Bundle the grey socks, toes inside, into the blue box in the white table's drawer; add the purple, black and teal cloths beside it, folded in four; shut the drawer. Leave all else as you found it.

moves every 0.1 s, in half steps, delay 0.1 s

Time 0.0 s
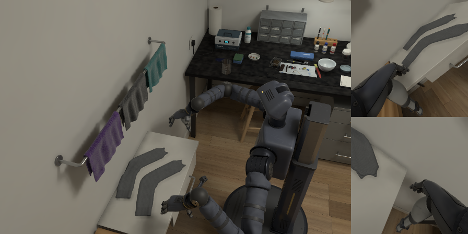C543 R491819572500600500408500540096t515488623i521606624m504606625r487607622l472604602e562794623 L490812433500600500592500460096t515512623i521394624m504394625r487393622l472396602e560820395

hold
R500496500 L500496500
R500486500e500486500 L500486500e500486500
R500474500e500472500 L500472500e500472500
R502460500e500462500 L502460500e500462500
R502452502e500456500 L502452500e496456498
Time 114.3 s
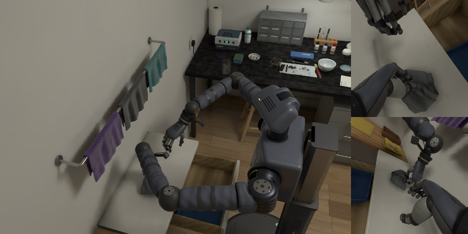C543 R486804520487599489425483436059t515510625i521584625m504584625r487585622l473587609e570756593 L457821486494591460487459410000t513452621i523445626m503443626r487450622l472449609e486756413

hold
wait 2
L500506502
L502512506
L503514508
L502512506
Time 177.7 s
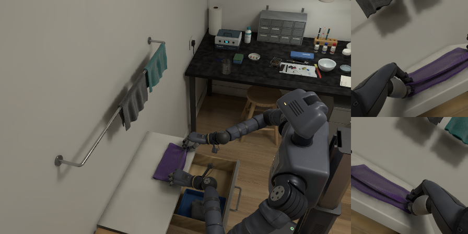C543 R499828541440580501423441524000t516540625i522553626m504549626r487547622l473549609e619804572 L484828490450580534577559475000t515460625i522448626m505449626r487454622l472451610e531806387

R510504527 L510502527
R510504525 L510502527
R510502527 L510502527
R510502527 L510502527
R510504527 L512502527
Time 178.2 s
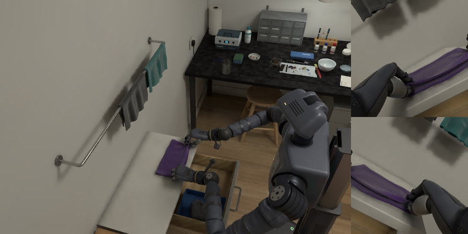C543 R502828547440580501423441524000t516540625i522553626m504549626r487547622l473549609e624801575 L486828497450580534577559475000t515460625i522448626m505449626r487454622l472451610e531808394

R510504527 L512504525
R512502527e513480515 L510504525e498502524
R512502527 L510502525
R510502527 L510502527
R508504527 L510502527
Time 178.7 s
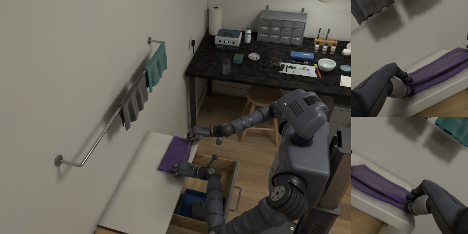C543 R505828555440580501423441524000t516540625i522553626m504549626r487547622l473549609e628797578 L490828504450580534577559475000t515460625i522448626m505449626r487454622l472451610e531809400

R510504525 L510502527
R510502525 L510502525
R510502527 L510502525
R510504525 L510504523
R510504521 L510502521
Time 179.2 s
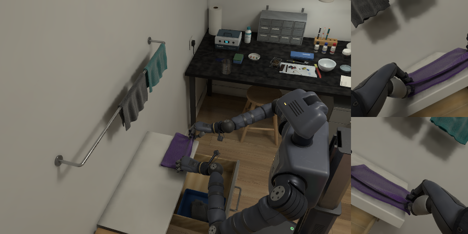C543 R508828561440580501423441524000t516540625i522553626m504549626r487547622l473549609e632793580 L492828510450580534577559475000t515460625i522448626m505449626r487454622l472451610e533810407

R505502516 L505502516
R503500510 L503502512e497496510
hold
R500500502
hold
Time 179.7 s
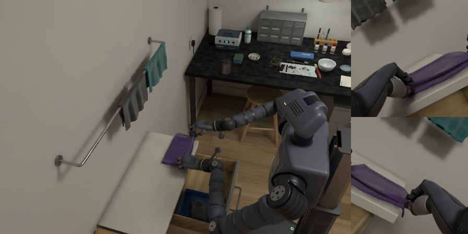C543 R509829564440580501423441524000t516540625i522553626m504549626r487547622l473549609e633792581 L494828513450580534577559475000t515460625i522448626m505449626r487454622l472451610e533810409

hold
R500498500500500506500 L500500500502502504500
R500494500501498512500 L500496500505502510500
R502494498501498514500 L500494498507502513500
R502494500503500512500 L500492498507502513500
R502498500501500508500
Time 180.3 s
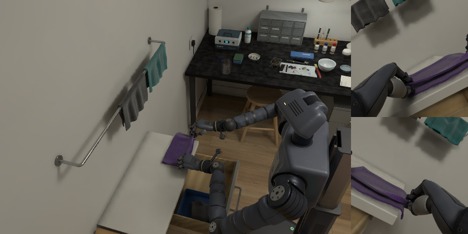C543 R509828564433575501428435523000t516540625i522553626m504549626r487547622l473549609e636797577 L494827513445575537572565476000t515460625i522448626m505449626r487454622l472451610e533811408

hold
hold
hold
Rt506543474m502486492 Lt506456474i496528486m500513493r500499500
Rt504533483i498480491m501492495r500504500l499504501 Lt504467482i497520490m499507495r500495500l499496500
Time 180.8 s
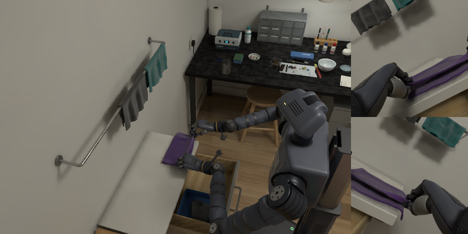C543 R509827564432573502429433523000t516540625i522553626m503549626r487547622l473549609e637798576 L493827513444573538571567477000t515460625i522448626m502450625r488453622l472451610e533811408

Rt501510495i499499498m501505498r500507499l499508501 Lt501490494i499501498m500496498r500489500l499490500
Rt500492499i500508499m501514499r499518502l499513500 Lt500507499i499491499m501488500r500487501l500485500
Rt499488501i501509499m501514500r500513500l500510500 Lt500511500i499488499m501488500r500492499l500490500
Rt498486501i500508498m501512500 Lt500513501i499490499m501489501r500493500l500493500
Rt499494500i500504499m500504500l501505500 Lt500506501i500495500m501496501l501497500
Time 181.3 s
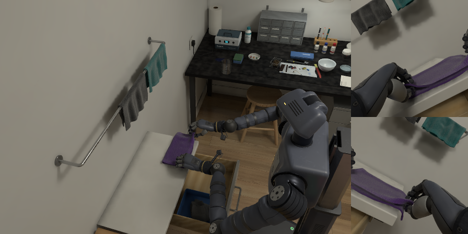C543 R509827564432573502429433523020t515529624i521564625m504565625r487563622l472563610e637798576 L493827513444573538571567477020t515470624i521435625m504435625r487438622l472435610e533811408

Rt500499500i500501500m500499500 L502500500t500501501i500500501m500500501
Ri500499501
Rt500501500 Lm500501500
Rt500501500
Lt500501500
hold
R502500500m500501500r500501500 Lt500502500r500499500l500499500
R510500501502500502500 L508500493502500502500
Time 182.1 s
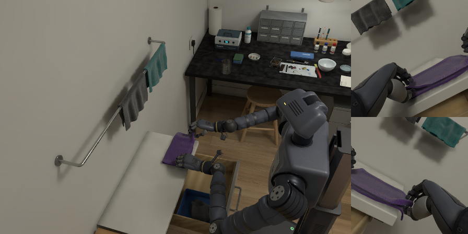C543 R509827564432573502429433523018t515530624i521563625m504563625r487564621l473566610e637798576 L494827513444573538571567477018t515469624i521436626m504436626r487436622l473434610e534811408

R518500503t500498500i500501500m500502500r500502500l500501500 L515498489502500504500t500504500i500499499m500499499r500498500l500498500
R528498504502500504500r500501500e531500491 L523496482502500506500
R535496507502500506500t500497500i500503500m500502500r500502500l500503500e539502487 L526494476503498508500t500505500i500498500m500498500r500498500l500498500
R531496512504494506500e537500489 L524490474500498506500
R525494512506488504500t500497500i500503500m500503500r500503500l500503500e530494496 L520486474498498504500i500498500m500498500r500498500l500498500
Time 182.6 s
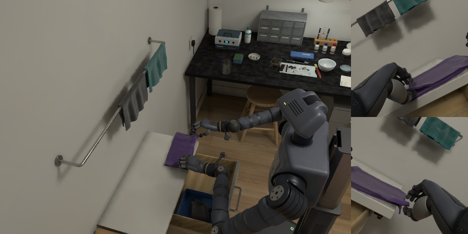C543 R516827565429571503431430521023t515528624i521565625m504566625r487566622l473568609e645798574 L499826509440570539568570479024t515474624i521435625m504435625r487434622l473432610e536813403

R519490517508484501500e524484504 L514482475t500499500m500498500
R517486517510480499500t500497500i500503500m500503500r500503500l499503500 L512478473498498500500t500500501i500498500m500498500r500498500l500498500
R515482517510480499500 L508472473498496500500t500500501
R515480517510480499500t500497500i500503500m500503500r500503500l500503500 L506468473498496502500t500501500i500498500m500498500r500498500l500498500e491490485
R511480515510478499500 L502468474498498502500i500498500
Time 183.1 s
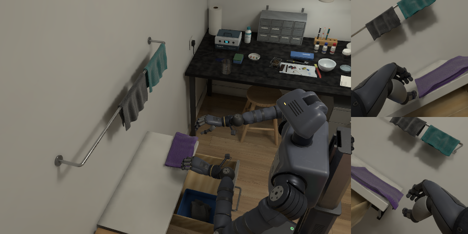C543 R521823570429570496430429502031t515524624i521570625m504570625r487571622l472572609e650794575 L502819501438569537567571479028t515475625i521432625m504432625r487431622l472429610e535812398

R507478513508478499500i500502500m500502500r500502500l500502500 L498470474498498500500
R505482512504480500500t501499500 L492474475498498500500
R503484510502482500500t501499500i500501500m500501500r500501500l500501500 L490474475498498502500
R501486508500484502500 L490474475498498504500
R501484508500484502500t500499500i500501500m500501500r500501500l500501500 L490474477500498504500
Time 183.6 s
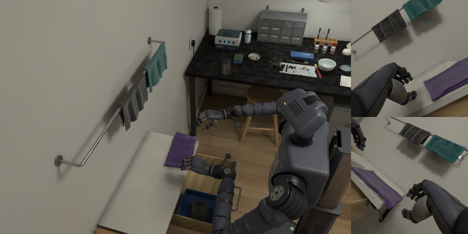C543 R522818572430570486431429486035t515522624i521572626m504572625r487573622l473575609e650792576 L501811494436569534566572479029t515475625i521431625m504431625r487430622l472429610e533810393

R499486508500484502500 L488476475500500504500
R497484510498484502500t500499500 L488476475500500504500e488484475
R497486508498482502500 L486478475500498504500e488484477
R497486508500482502500t500499500i500501500m500501500r500501500l500501500 L486478475
R495488508500484502500 L484478473500498504500
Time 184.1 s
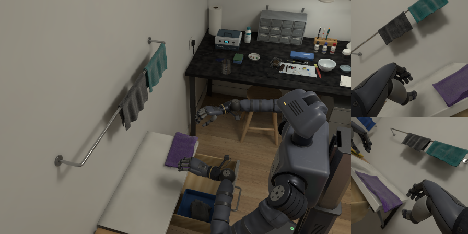C543 R522814574432569476435428477037t515521624i521573626m504573625r487573622l473575609e645793578 L497805488434567534564574480029t515475625i521431625m504431625r487430622l472429610e531806387

R493488509498484502500t500499500 L484476471
R493488509498484502500 L482478471500500504500
R491488509500484502500t500499500l500501500 L482478473500500504500
R491490507500484500500 L484482475
R491490507500488500500 L484484477500498502500e492482479
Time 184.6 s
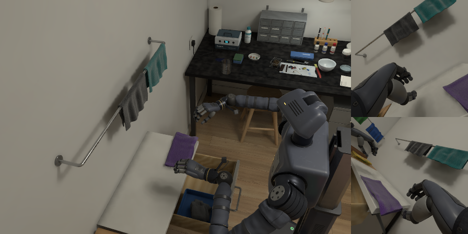C543 R520811576435568465441426468039t515520624i521574626m504574625r487574622l473576610e638793579 L493799481432565534562576480029t515475625i521431625m504431625r487430622l472429610e530802380

R492492505500490500500 L487488483
R494494502500494502500 L491492489500500502500
L496494494
R500500500500498500500
R500500500
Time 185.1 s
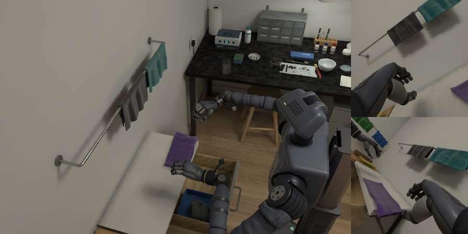C543 R518810577437567461443426464039t515520624i521574626m504574625r487574622l473577610e634793580 L490797478431564534561577480029t515475625i521431625m504431625r487430622l472429610e529800377

hold
hold
B500500496
B500500490
B500500481
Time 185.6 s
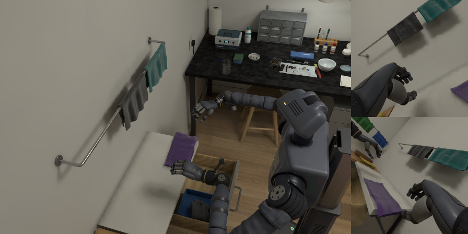C543 R520810578437567462443426464039t515520624i521574626m504574625r487574622l473577610e635793580 L490797479431564534561577480029t515475625i521431625m504431625r487430622l472429610e528800378

B500500474
R502500502 L502500502 B500500466
B500500460
R502500502 L500500502 B500500453
B500500447
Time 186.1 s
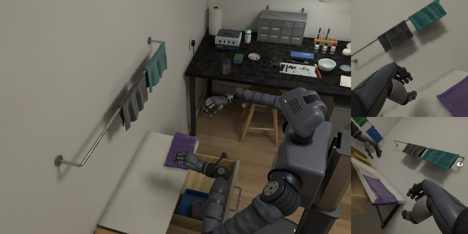C543 R537810591432567470439426472039t515520624i521574626m504574625r487574622l473577610e652793577 L495797496436564543558577472029t515475625i521431625m504431625r487430622l472429610e519800391

R502500500500502500500 B500500441
B500500436
R502498500 B500500431
L502500500 B500500427
B500500424
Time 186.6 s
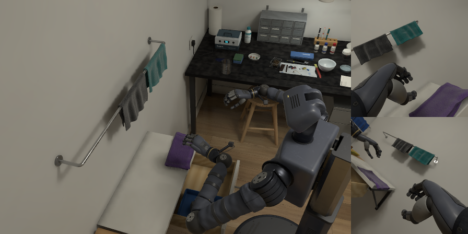C543 R574810607427567488434426488039t515520624i521574626m504574625r487574622l473577610e683793566 L510797526449564557549577459029t515475625i521431625m504431625r487430622l472429610e508800419

B500500421
B500500418
R502500500 B500500416
B500500415
Re496508496 B500500415
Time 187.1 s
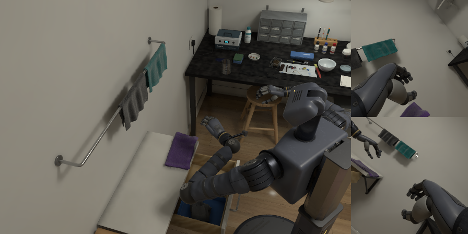C543 R624810615427567511433426509039t515520624i521574626m504574625r487574622l473577610e715793543 L538797557468564570534577446029t515475625i521431625m504431625r487430622l472429610e503800455

L500498500 B500500416
B500500417
L500500500 B500500418
B500500420
B500500424
